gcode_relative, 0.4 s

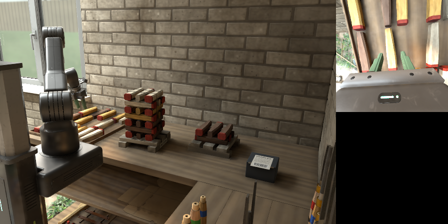R 608 425 121, 29 0 -96, 1 -100 0, 47. Base. Camera -689 -893 625, 84 45 -29, 48 -88 1

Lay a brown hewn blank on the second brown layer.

G91 G1 X-15.3 Y85.1 Z-35.5 A-0.1 B-2.0 C-0.2 S47.2
